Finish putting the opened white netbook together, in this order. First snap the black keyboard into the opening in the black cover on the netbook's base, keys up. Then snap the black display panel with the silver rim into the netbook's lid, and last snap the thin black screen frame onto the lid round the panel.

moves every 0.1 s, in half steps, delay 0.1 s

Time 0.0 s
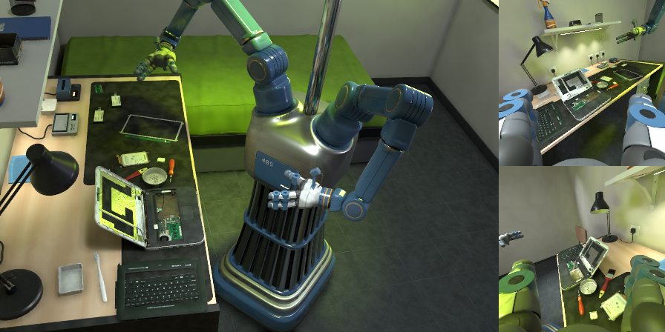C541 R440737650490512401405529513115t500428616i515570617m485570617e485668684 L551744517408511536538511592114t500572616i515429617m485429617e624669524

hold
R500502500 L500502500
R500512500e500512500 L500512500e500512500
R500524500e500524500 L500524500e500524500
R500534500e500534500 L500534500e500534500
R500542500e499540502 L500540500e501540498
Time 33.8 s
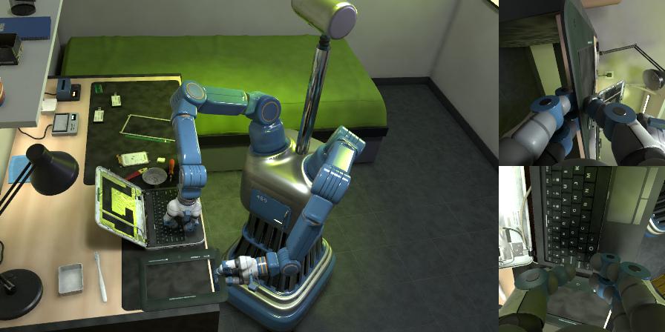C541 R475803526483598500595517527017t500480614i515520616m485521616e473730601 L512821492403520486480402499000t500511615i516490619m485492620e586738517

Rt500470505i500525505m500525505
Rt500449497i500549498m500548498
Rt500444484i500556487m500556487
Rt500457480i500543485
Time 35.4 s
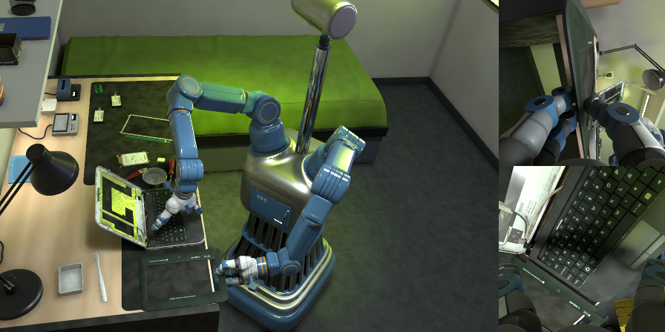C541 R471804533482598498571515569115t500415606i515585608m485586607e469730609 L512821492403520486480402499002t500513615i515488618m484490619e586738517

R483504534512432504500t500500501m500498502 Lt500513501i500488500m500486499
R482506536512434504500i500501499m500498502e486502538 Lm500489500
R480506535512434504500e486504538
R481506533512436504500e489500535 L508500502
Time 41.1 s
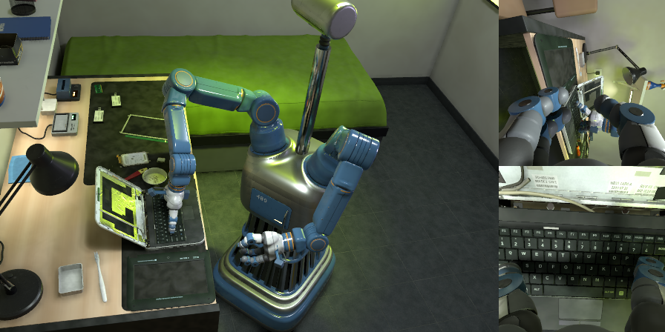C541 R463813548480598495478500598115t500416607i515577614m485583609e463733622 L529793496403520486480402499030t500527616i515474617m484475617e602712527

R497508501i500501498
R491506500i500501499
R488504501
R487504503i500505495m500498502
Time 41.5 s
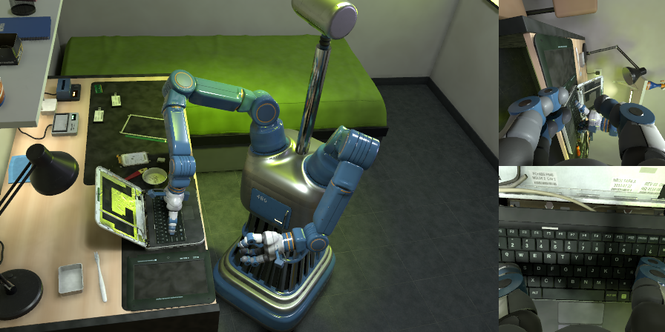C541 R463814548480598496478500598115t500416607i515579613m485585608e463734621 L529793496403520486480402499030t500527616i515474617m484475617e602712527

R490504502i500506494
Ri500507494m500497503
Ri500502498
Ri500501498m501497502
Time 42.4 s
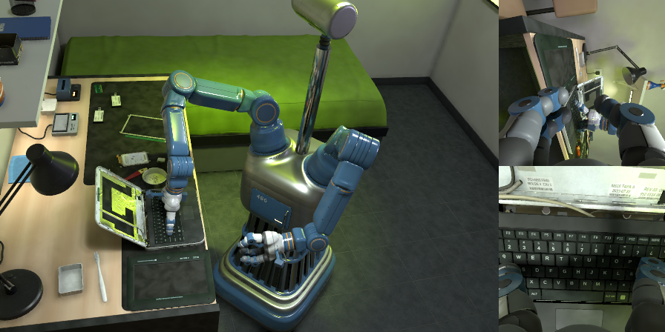C541 R461816548479598496478499598115t500416607i515580613m485586607e463735621 L529793496403520486480402499030t500527616i515474617m484475617e602712527

R499526502i500505495m500494504
Ri499505495m499494505
R497520501i499505495m499493506
R497512501i499509491m499494505
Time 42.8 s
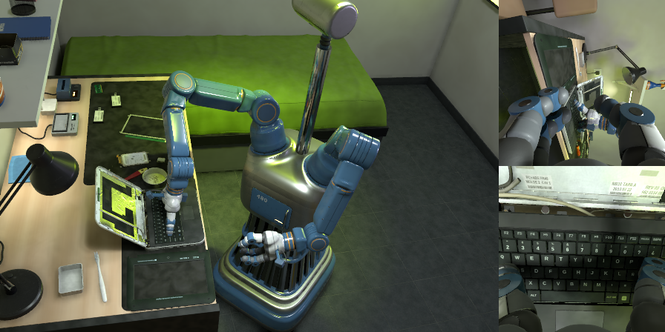C541 R461816548479598496479499598115t500415606i516582611m486587606e463735621 L529793496403520486480402499030t500527616i515474617m484475617e602712527

R497504501i500504496m499496504
R499498502t500501500m499497503
R499496502
hold
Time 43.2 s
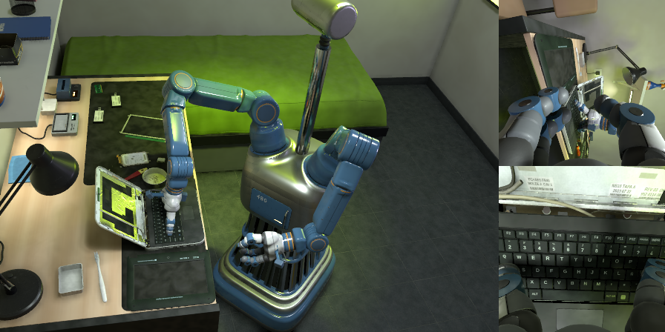C541 R461815548480598496478499598115t500415606i515585609m485586608e463734621 L529793495403520486480402499030t500527616i515474617m484475617e602712527

Ri500502498m500499501
Rt500500501i500506494m500504497
Rt500502502i500505495m500502498
R502500505t500504504i500503497m500500499
R504500511t500505504m500498501
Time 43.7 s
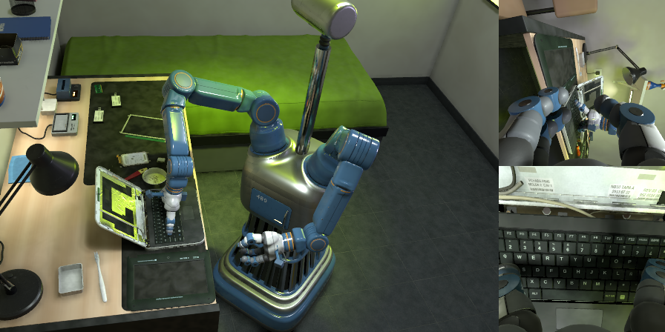C541 R461815548480598496478500598115t500415607i515586608m485587606e463734622 L529793495403520486480402499030t500527616i515474617m484475617e602712527

R502500510t500505504i500501499m500498502
Ri500499500m500497503
R499502502m500496503
hold
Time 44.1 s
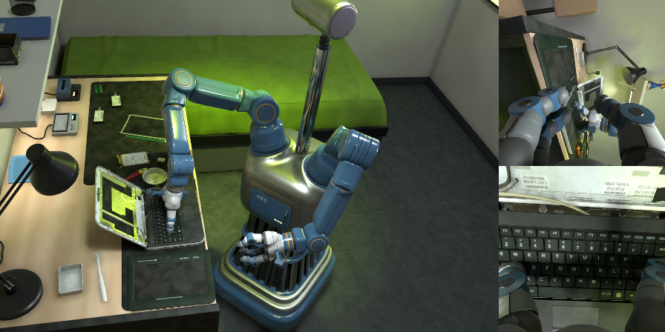C541 R461815549480598495478500598115t500419610i515584609m485586607e463733623 L529793496403520486480402499030t500527616i515474617m484475617e602712527

hold
R498502495i500501498
R497502487
R498492490i500499500m500495504
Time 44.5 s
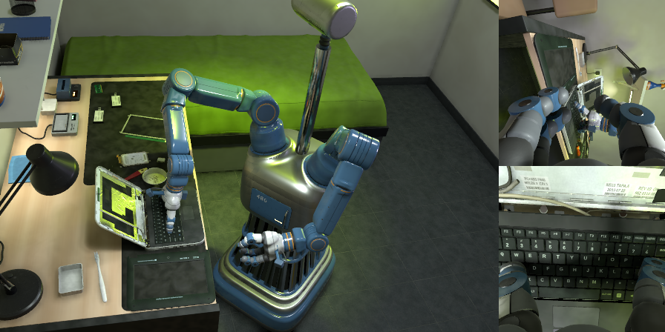C541 R461815549480598495478500598115t500420610i515582611m485585608e463733623 L529793496403520486480402499030t500527616i515474617m484475617e602712527

R499478497t500499499i500499500m500496503
R497456510i500500499e505480518
R496438522t500499500i500499500m500497503e506466532
R494426530t500496497i500501499m500502499e512454539 L501498503
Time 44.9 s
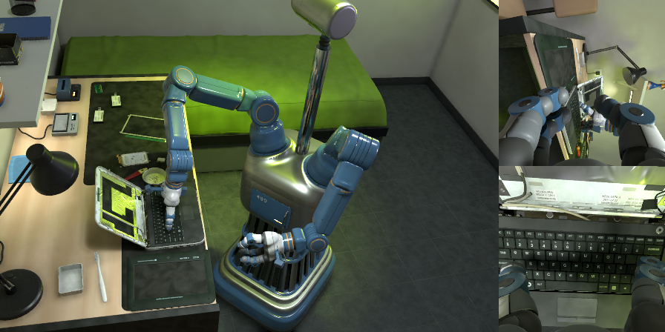C541 R460808550480598495478500598115t500420610i516578614m485581611e463731624 L529794495403520486480402499030t500527616i515474617m484475617e602712527

R496446522t500496497i500506495m500502498
R497478510
Ri500506495
Ri500501498m500501498
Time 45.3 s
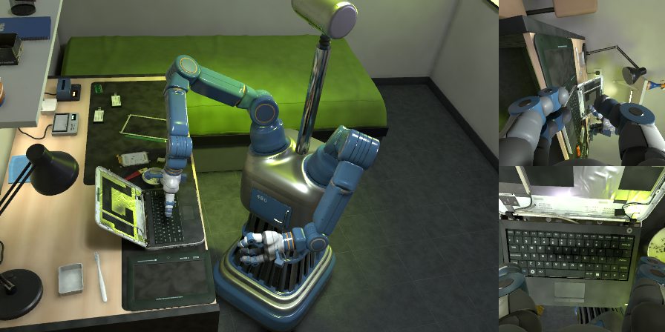C541 R459799553480598495478500598115t500416608i516579613m485581611e465724630 L529793496403520486480402499030t500527616i515474617m484475617e602712527

Ri500501499m500501499
R499498502
R499486506i500505496
R499472511i500501499m500501499 L502498501
R500476509i500505495m500504496
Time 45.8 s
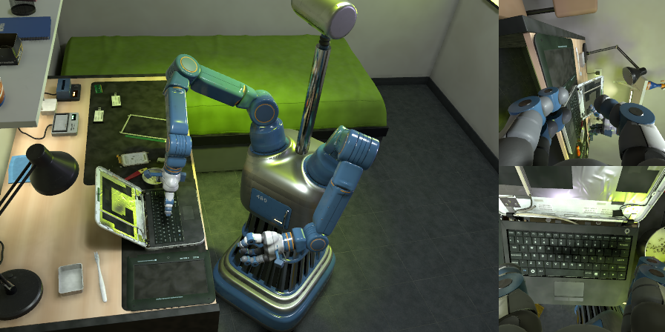C541 R459797554480598495478500598115t500416607i516578613m485579613e466723631 L529793496403520486480402499030t500527616i515474617m484475617e602711527

Ri500501499m500501499
Ri500505496m500505496
Ri500501499m500501499
Ri500505496m500505496
Ri500501499m500501499
Ri500506496m500505496
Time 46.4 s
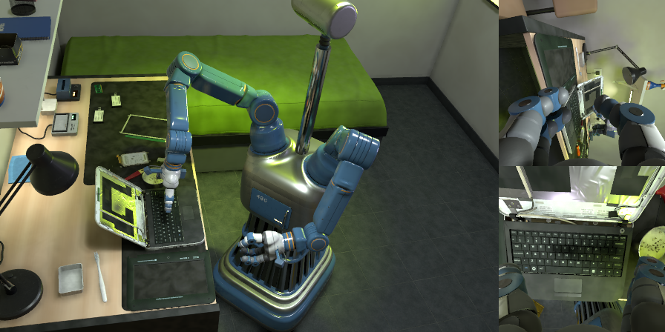C541 R459795555480598495478500598115t500416607i516578614m485578613e466722632 L529793496403520486480402499030t500527616i515474617m484475617e602711527

Rm500501499
Rm500505496
Ri500502498m500501499
Ri500501498
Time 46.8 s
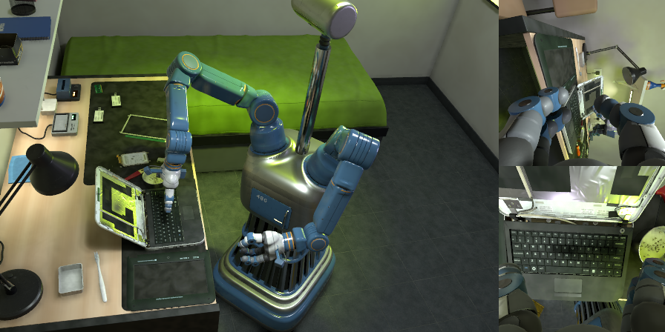C541 R459795555480598495478500598115t500416607i515582611m485578614e466722632 L529793496403520486480402499030t500527616i515474617m484475617e602711527

hold
Rt500502502i500499500m500501499
Rt500506504i500495503m500498500
Rt500509507i500492506m500496502
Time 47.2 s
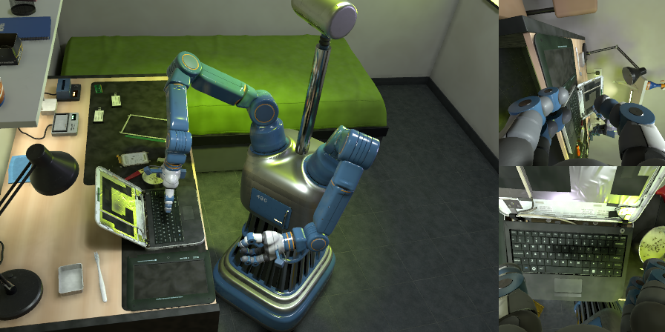C541 R459795555480598495478500598115t500416607i515582610m485576615e466722632 L529793496403520486480402499030t500527616i515474617m484475617e602711527

Rt500509506i500492506m500496502
Rt500507505i500492505
Rt500505503
hold
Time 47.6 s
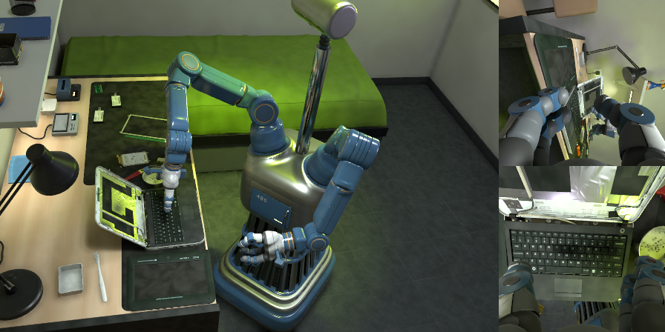C541 R459795555480598495478500598115t500426614i516573616m485569619e466722632 L529793496403520486480402499030t500527616i515474617m484475617e602711527

hold
R476488544496520494500t500503501i500496500m500499498
R453478586494542490500t500510500i500490500m500494498
R444476604493550488500t500512500i500488500m500491498e517470591
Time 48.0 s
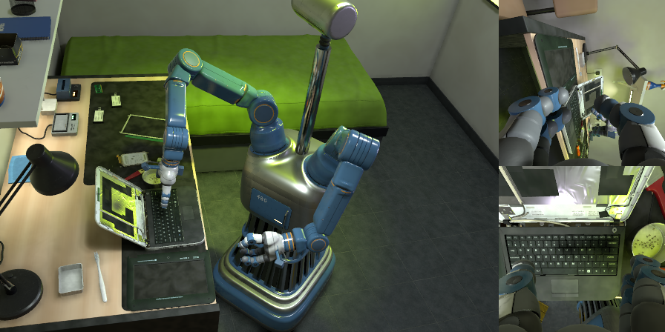C541 R456794561482598496488502599115t500429616i516569618m485567619e467720635 L529793495403520486480402499030t500527616i515474617m484475617e602711527

R447482603493550488500t500511500i500489500m500493498e521476584
R446488600495550488500t500510500i500489500m500491499e524478577
R445492602495550487500t500511500i500489500m500490500
R444496604497550487500t500511500i500489499m500489500
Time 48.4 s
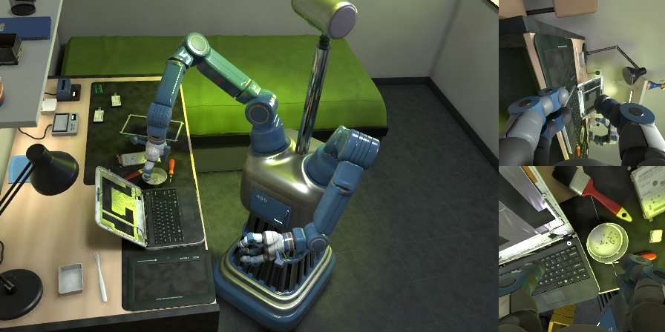C541 R444790583490599496527507596090t500443616i516555618m485556618e472714654 L529793496403520486480402499030t500527616i515474617m484475617e602711527

R445498602497550487500t500510498i500489497m500489498
R446502600499550488500t500511495i500488494m500489495
R445506602499552488500t500512493i500487493m500488493
R445510602502552487500t500512493i500488494m500488493
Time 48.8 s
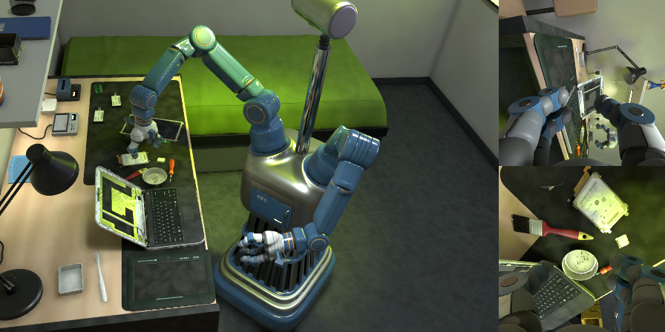C541 R432790606498600497561504579063t500456614i516541614m485542615e477712665 L529793496403520486480402499030t500527616i515474617m484475617e602711527

R445512602502550487500t500511496i500488497m500489496
R446516600504548488500t500511498i500489499m500489498e492530530
R446520600504550488500t500510499i500488499m500490499
R446524600505550489500t500506499i500494499m500491499
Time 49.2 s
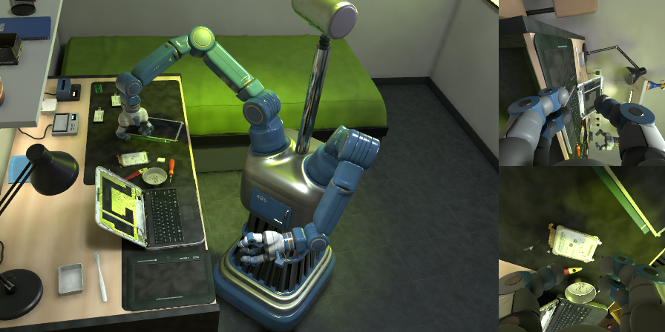C541 R420793628506600497586496550037t500469609i515528610m485530610e477716672 L529793496403520486480402499030t500527616i515474617m484475617e602711527

R447524599505548489500t500506499i500494499
R448528597505548489500t500506500m500495500
R448534597508548488500t500502499i500499500m500499500
R448538597510546489500t500503498i500497499m500498499
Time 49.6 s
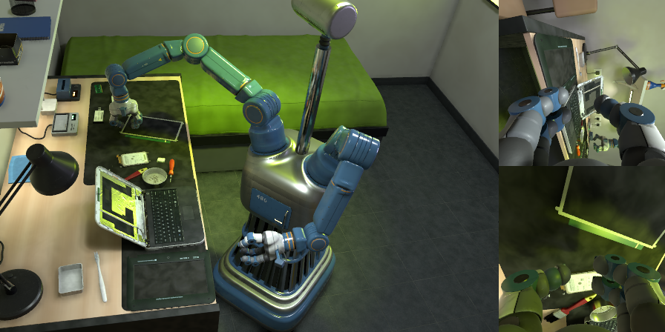C541 R408799650514599497598487514023t500476608i515522609m485523609e472725676 L529793496403520486480402499030t500527616i515474617m484475617e602711527

R452538588509542491500t500501500i499500500m500499500
R472526553506526496500t500502499i500499499m500498499
R491510518503510499500t500503499i500498499m500497499
Rt500500501i500500501m500499501
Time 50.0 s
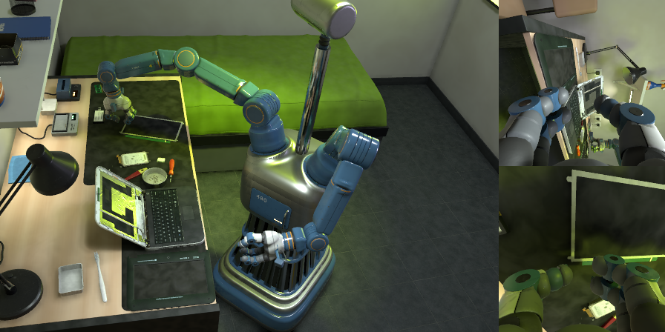C541 R400806664519598498597481489020t500478607i515521608m485521609e465739674 L529793496403520486480402499030t500527616i515474617m484475617e602711527

Rt500500501i500500501m499500500
Rt500499501m500500501
R500498500
hold
R498498499
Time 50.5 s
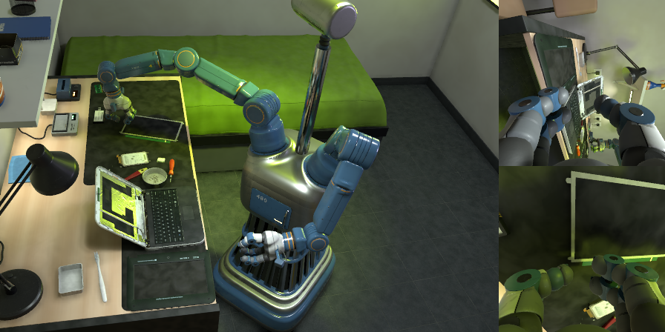C541 R400806664519598498597481489020t500478608i515521609m485521609e465739674 L529793496403520486480402499030t500527616i515474617m484475617e602711527

hold
hold
hold
R502524501500500496500
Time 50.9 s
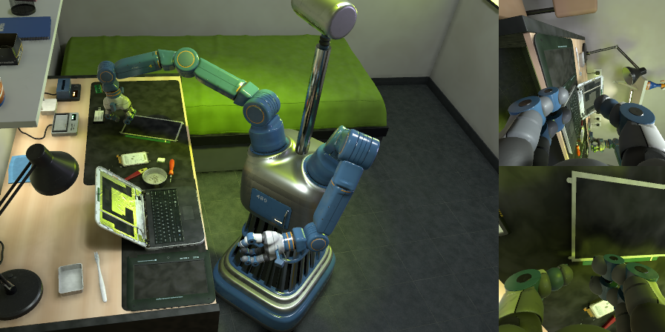C541 R400806664519598498597481489020t500478608i515521609m485520610e465739673 L529793496403520486480402499030t500527616i515474617m484475617e602711527

R503546499498500490500
R501550498498500490500
R501540498499500493500
R503528499500500496500
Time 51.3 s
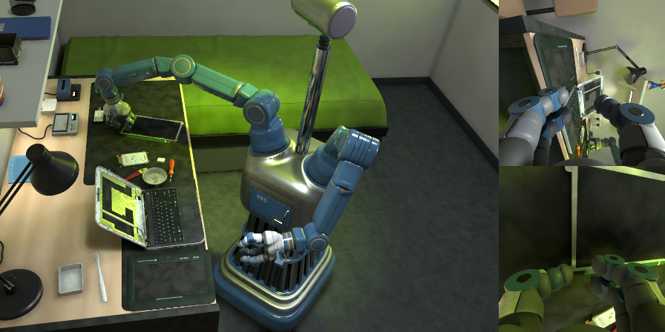C541 R400814664525597497596475489020t500478608i515521609m485520610e463746671 L529793496403520486480402499030t500527616i515474617m484475617e602711527

R504520500
R514512498500496500500
R528502494500494500500
R537500489500492500500
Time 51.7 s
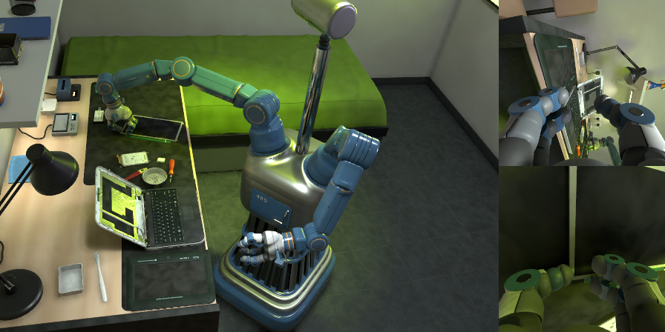C541 R402818664526596497596474490020t500478608i515521609m485520610e462748672 L529793496403520486480402499030t500527616i515474617m484475617e602711527

R538500487500490500500
R538500487500488500500
R538500487500488500500
R537500489499488497500
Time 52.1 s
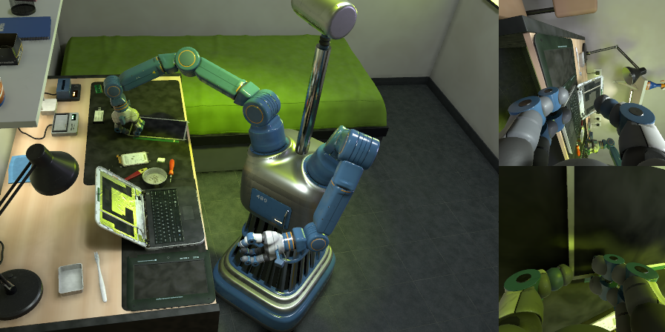C541 R410818661526597500597474498020t500478608i515521609m485520610e466740677 L529793496403520486480402499030t500527616i515474617m484475617e602711527

R536500491499488497500
R536500491500488500500t500500501
R538500492500488500500
R535500493500488500500
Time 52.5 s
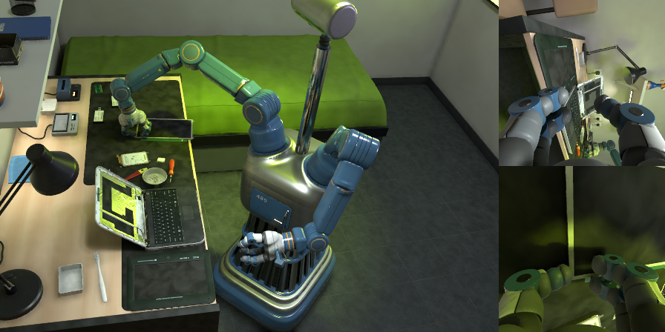C541 R418818659526596502596474507020t500478608i515521609m485520610e470734680 L529793496403520486480402499030t500527616i515474617m484475617e602711527

R531502495498490499500
R529502496499490497500e513488511
R526500497501492498500e511490510
R511490496500496500500
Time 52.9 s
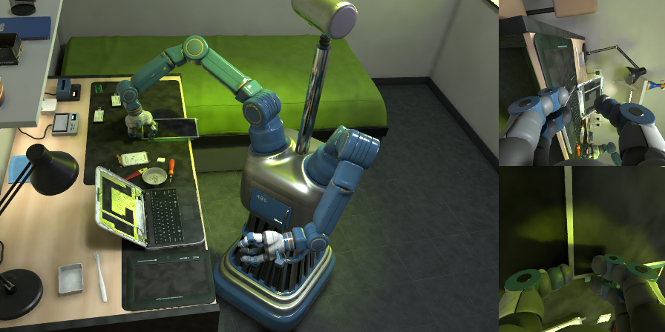C541 R424818657526596504595473515020t500478608i515521609m485520610e473730681 L529793496403520486480402499030t500527616i515474617m484475617e602711527

R496478498499498502500
R494462499498500508500
R499448502497500514500t500500499
R505434503496500522500
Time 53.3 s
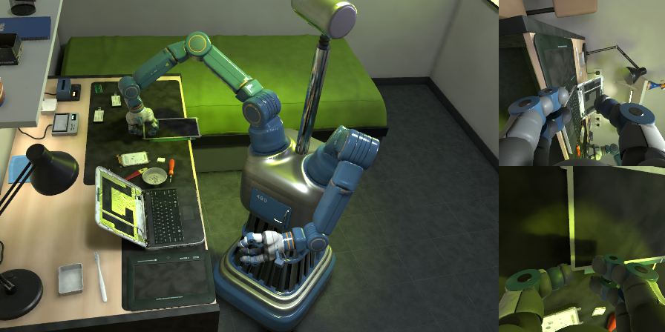C541 R425812657522597504596478516020t500478609i515521609m485520610e475726682 L529793496403520486480402499030t500527616i515474617m484475617e602711527

R508434502497500525500
R507458499496500516500
hold
hold
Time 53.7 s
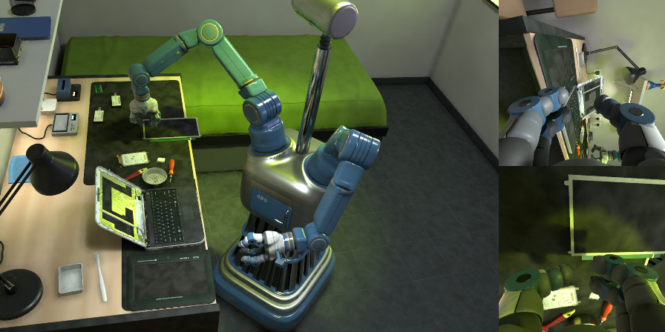C541 R426801657508600501598492516020t500478608i515521609m485520610e485712682 L529793496403520486480402499030t500527616i515474617m484475617e602711527

R499500502
hold
R500500500 L500498500
L500494500
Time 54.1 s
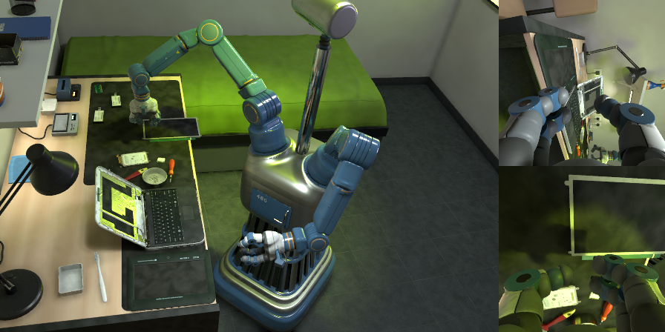C541 R426801657509600501598491516020t500478608i515521609m485520610e485712682 L529793496403520486480402499030t500527616i515474617m484475617e602711527

Re496498503 L500490500e500490500
Re496494504 L499486502e498486499
Re494492504 L499484502e498484499
Re492492503 L500482500e498482499
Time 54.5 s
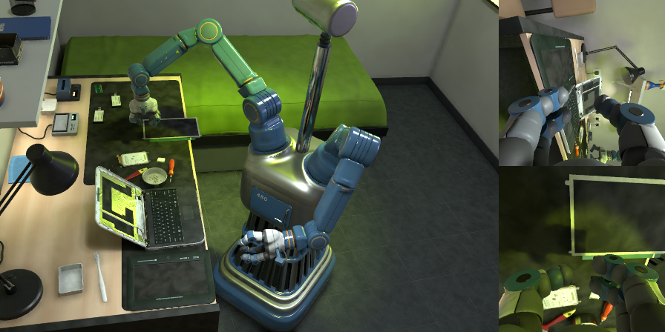C541 R426801657509600501598491516020t500478608i515521609m485520610e485712683 L529791496403520486480402499030t500527616i515474617m484475617e602709527

Re491490505 L500476500e501478498
Re491488505 L500474500e501474498
Re489488504 L502472501e500472500
R502502501e488488505 L502468501e498468499
